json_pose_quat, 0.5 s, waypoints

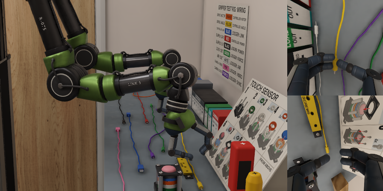R 555 -397 82, 47 -16 -87, 88 -2 48, 21, tips 0 -20 129, 12 18 131, -12 19 130. L 586 154 47, 40 -5 -92, -92 4 -40, 4, tips 0 11 126, 12 -9 130, -12 -10 130. Base. Camera 294 -1489 527, 9 97 -23, 100 -9 1
{"right": {"position": [0.555, -0.397, 0.082], "rotation": [0.226, 0.702, 0.664, 0.122], "gripper": 0.021, "thumb": [0.000, -0.020, 0.129], "index": [0.012, 0.018, 0.131], "middle": [-0.012, 0.019, 0.130]}, "left": {"position": [0.586, 0.154, 0.047], "rotation": [0.130, -0.674, 0.709, -0.158], "gripper": 0.004, "thumb": [0.000, 0.011, 0.126], "index": [0.012, -0.009, 0.130], "middle": [-0.012, -0.010, 0.130]}, "base": [0.000, 0.000, 0.000]}

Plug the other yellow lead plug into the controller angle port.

{"right": {"position": [0.556, -0.404, 0.063], "rotation": [0.201, 0.702, 0.674, 0.107], "gripper": 0.027, "thumb": [0.000, -0.023, 0.129], "index": [0.012, 0.022, 0.131], "middle": [-0.012, 0.022, 0.130]}, "left": {"rotation": [0.130, -0.675, 0.709, -0.157], "gripper": 0.000, "thumb": [0.000, 0.002, 0.121], "index": [0.012, 0.000, 0.125], "middle": [-0.012, -0.002, 0.125]}}
